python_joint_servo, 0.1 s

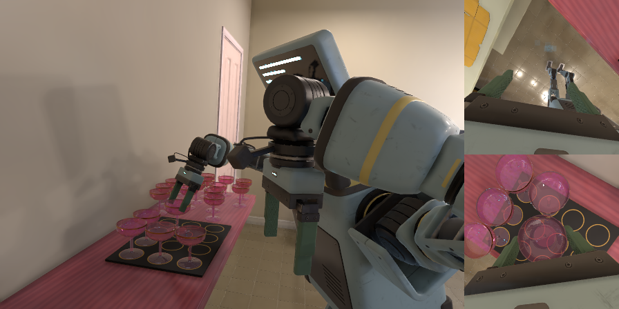R joints 113 73 -82 127 84 -78 35, 451 -303 138, 41 15 -90, 34 -94 0, 87. L joints 157 67 -102 121 -56 108 -122, 325 317 272, 0 0 -100, 0 -100 0, 110. Torso joints 468. Base. Camera 504 718 465, -22 -96 -14, -97 22 6
right.servo_j([1.973, 1.278, -1.429, 2.209, 1.468, -1.358, 0.605])
right.gripper.move(0.087)
left.servo_j([2.739, 1.168, -1.782, 2.116, -0.985, 1.880, -2.134])
left.gripper.move(0.110)
torso.move(0.468)
base.move(0.000, 0.000, 0.000)

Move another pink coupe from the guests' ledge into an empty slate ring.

right.servo_j([1.966, 1.192, -1.447, 2.220, 1.414, -1.359, 0.703])
right.gripper.move(0.081)
left.servo_j([2.738, 1.169, -1.783, 2.118, -0.984, 1.879, -2.133])
